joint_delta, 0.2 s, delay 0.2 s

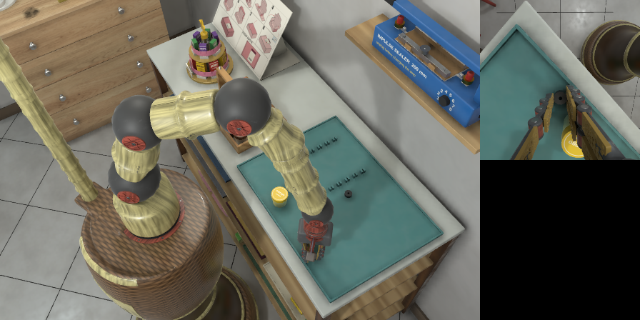R joints 60 18 45 99 1 16 -87, 259 -394 857, 1 0 -100, -43 90 -1, 23. Torso joints 312. Base. Camera -272 -652 2199, 42 40 -82, 60 -80 -8

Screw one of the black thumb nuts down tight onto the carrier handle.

R500494498503499505496477 B500500500
